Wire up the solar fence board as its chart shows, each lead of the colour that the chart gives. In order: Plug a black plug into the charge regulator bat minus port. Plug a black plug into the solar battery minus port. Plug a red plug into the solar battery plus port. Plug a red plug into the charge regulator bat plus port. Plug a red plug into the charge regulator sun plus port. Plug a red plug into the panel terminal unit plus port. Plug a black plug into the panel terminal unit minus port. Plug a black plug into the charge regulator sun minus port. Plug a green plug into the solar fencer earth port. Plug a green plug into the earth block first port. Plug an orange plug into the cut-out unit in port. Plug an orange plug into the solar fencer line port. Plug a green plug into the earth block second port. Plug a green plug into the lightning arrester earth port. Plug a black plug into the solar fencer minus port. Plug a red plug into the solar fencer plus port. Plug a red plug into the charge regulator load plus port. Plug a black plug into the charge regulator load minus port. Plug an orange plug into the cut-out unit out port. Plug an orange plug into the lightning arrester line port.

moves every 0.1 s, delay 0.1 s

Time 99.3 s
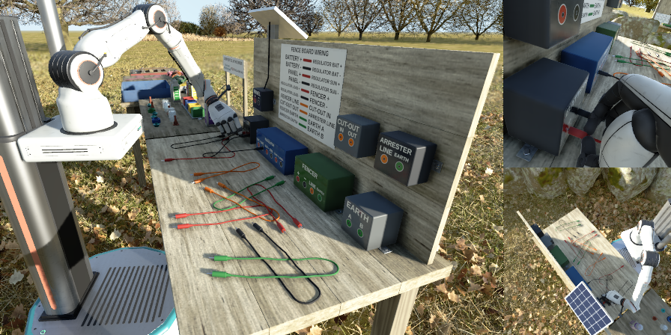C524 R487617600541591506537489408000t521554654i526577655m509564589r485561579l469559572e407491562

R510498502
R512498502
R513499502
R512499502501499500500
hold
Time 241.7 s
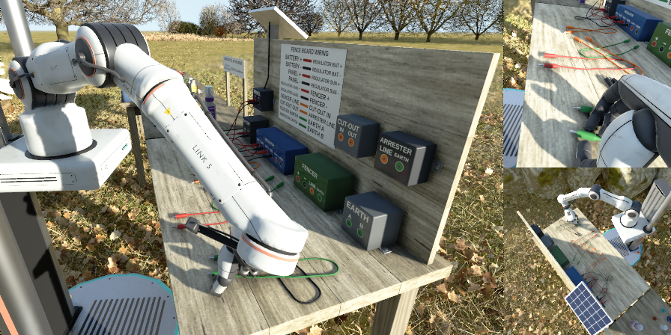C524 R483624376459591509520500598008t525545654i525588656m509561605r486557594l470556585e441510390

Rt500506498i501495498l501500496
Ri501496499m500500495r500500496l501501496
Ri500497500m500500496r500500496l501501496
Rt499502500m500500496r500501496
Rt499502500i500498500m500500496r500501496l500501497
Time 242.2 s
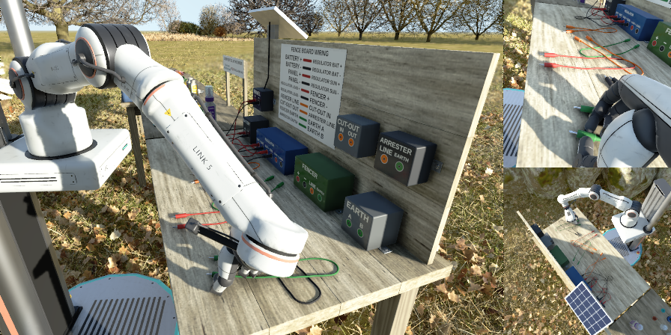C524 R483624376459591509520500598000t525551652i526582654m509561598r486557587l470557579e441510390

Rt500505500i501496499m500500496r500501496l500501497
Rt500505499m500500496r500501496l500501497
Rt500506498i501494498m500501496r500501496l500501497
Rt500506498l500501497
Rm500502498r499502498l500501498
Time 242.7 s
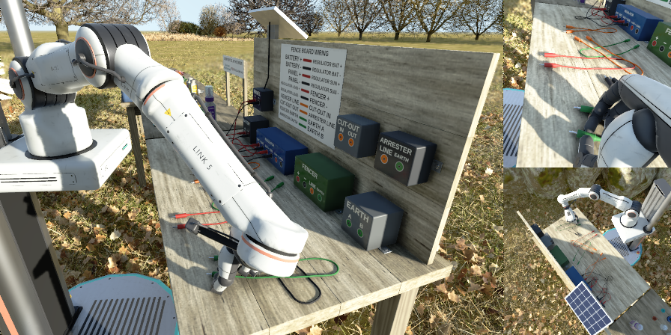C524 R483624376459591509520500598000t525553652i526580655m509562591r486558581l469559574e441510390

Rt500507498i501494498m500502498
Rr499502499
R499499501t501513495i502488495m500500501r500501500l501500501
R498497501t503521489i504481489
R498494501t503523488i504480488m500500501r500501500l501500500
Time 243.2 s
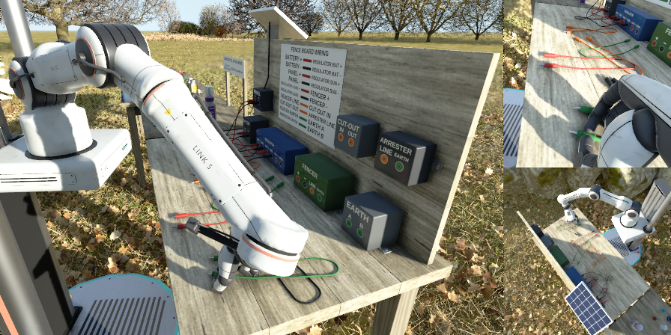C524 R483624376459591509520500598000t525554653i526580655m509564590r486560580l469559573e441510390

R499490500m500500499l500500499
R500485501500504500500t502518491i504483491m500501497r499502498l500501498
R502482504500512500500t501513493i503487493m500501496r499501497l500501498
R503481507500517500500t501510495i502490495m500501498r500501498
R505483510499518500500t501511494i502489494
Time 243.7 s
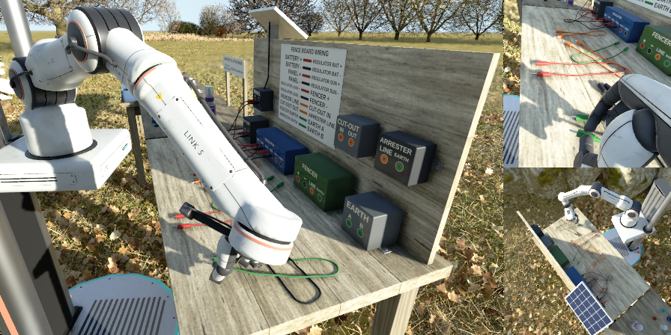C524 R484617377460591513531500595000t525554654i527580656m509565587r485561578l468560571e439504390

R507486513499519500500t501514493i502486493m500499502l501499501
R508489515500519499500t502517491i503484491r500500501
R508490516500519499500t502519490i504482490
R508491516500518499500t502521488i504480488
R508492516500519499500t503523486i505477486
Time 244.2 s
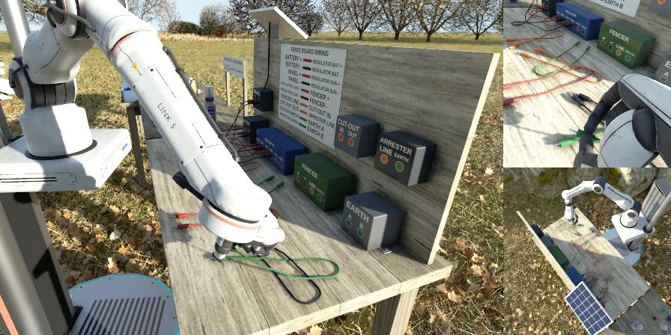C524 R489611385467591525562501578000t525554654i526580656m509564588r486561579l469560572e433490392

R508493516500519500500
R508493517500518500500t503524486
R508494517500518499500
R508495517499519499500
R508496518499519499500
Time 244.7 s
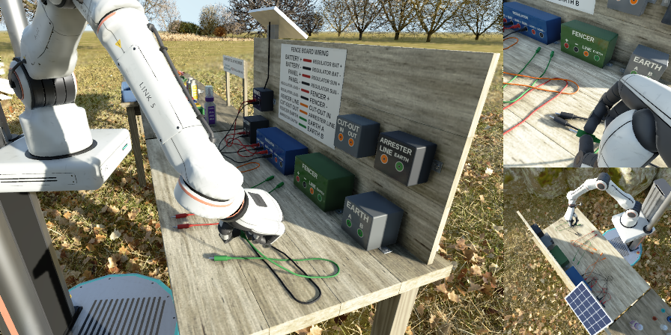C524 R495608394477591535586502551000t525555654i526580656m509564589r486561579l469560572e429479397

R509497518500518499500
R510497518500519499500
R509497517499518500500
R508497518499518500500
R509498518500519499500
